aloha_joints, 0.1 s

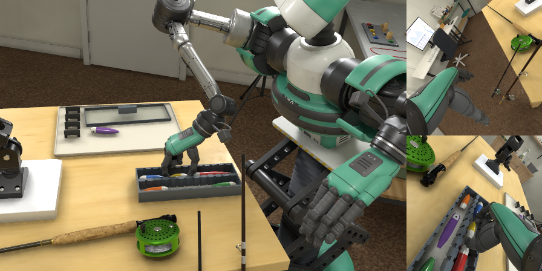R joints 122 27 -122 129 -126 82 -53, 439 -55 761, 0 1 -100, 96 -30 0, 29, tips 15 17 124, 15 77 126, 6 45 65, -10 42 58, -22 41 52. L joints 100 117 -62 134 96 -70 20, 387 400 968, 0 1 -100, -100 0 0, 96, tips 15 12 123, 21 -106 124, 4 -106 125, -13 -107 122, -28 -104 102. Torso joints 141. Base. Camera 867 733 1428, -45 -73 -52, -87 48 9
[1.746, 2.044, -1.083, 2.335, 1.668, -1.223, 0.348, 1.00, 0.015, 0.012, 0.123, 0.021, -0.106, 0.124, 0.004, -0.106, 0.125, -0.013, -0.107, 0.122, -0.028, -0.104, 0.102, 2.137, 0.465, -2.125, 2.253, -2.196, 1.423, -0.928, 0.30, 0.015, 0.017, 0.124, 0.015, 0.077, 0.126, 0.006, 0.045, 0.065, -0.010, 0.042, 0.058, -0.022, 0.041, 0.052, 0.141, 0.000, 0.000, 0.000]

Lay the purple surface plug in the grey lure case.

[1.746, 2.044, -1.083, 2.335, 1.668, -1.223, 0.348, 1.00, 0.015, 0.012, 0.123, 0.021, -0.106, 0.124, 0.004, -0.106, 0.125, -0.013, -0.107, 0.122, -0.028, -0.104, 0.102, 2.139, 0.466, -2.124, 2.253, -2.194, 1.423, -0.929, 0.31, 0.015, 0.017, 0.124, 0.015, 0.077, 0.125, 0.006, 0.044, 0.070, -0.010, 0.040, 0.061, -0.022, 0.041, 0.055, 0.141, 0.000, 0.000, 0.000]
